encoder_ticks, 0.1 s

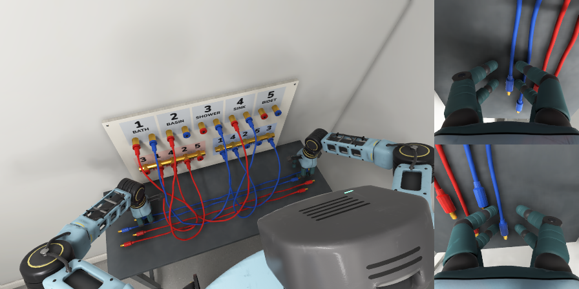R joints 72 59 -108 82 84 -56 32, 464 -371 14, 1 0 -100, 100 -10 1, 28, tips 18 -21 130, 19 23 131, -19 23 131, -19 -21 131. L joints 69 55 -102 89 77 -60 41, 458 301 15, 0 0 -100, -100 -4 0, 28, tips 18 22 131, 19 -22 131, -19 -22 131, -19 22 131. Torso joints 833. Base. Camera 53 144 970, 55 -18 -82, -29 -96 1
2872,2718,825,2981,3008,1407,2409,28,18,-21,130,19,23,131,-19,23,131,-19,-21,131,2828,2670,887,3056,2922,1361,2512,28,18,22,131,19,-22,131,-19,-22,131,-19,22,131,833,0,0,2048

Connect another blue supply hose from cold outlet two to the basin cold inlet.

2866,2710,824,2967,3013,1410,2404,20,18,-17,131,19,18,131,-19,18,131,-19,-18,131,2824,2663,886,3044,2924,1363,2507,18,18,17,131,19,-17,131,-19,-17,131,-19,17,131,832,0,0,2048
